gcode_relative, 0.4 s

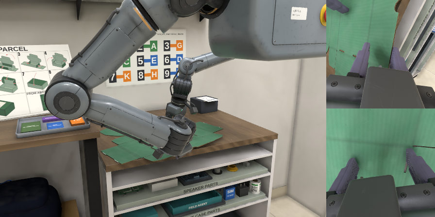R 521 -24 18, 23 12 -97, 45 -89 0, 94. L 309 88 22, 69 -33 -64, -71 -14 -69, 41. Base. Camera -471 575 414, 84 -47 -25, -49 -87 -1

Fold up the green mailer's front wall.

T1 G91 G1 X0.0 Y0.0 Z0.0 A0.0 B0.0 C0.0 S94.0
T2 G91 G1 X23.9 Y3.5 Z38.1 A-0.5 B5.4 C0.8 S40.5
